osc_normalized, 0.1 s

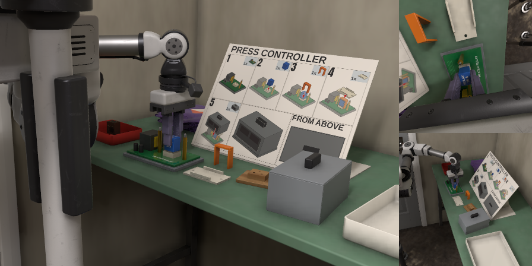R 623 63 58, 1 0 -100, -100 5 -1, 23. Base. Camera -272 -638 394, 79 55 -27, 58 -81 4

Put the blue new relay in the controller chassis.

[0.000, 0.000, -0.009, 0.000, 0.000, 0.000, 1.00, 0.000, 0.000, 0.000]
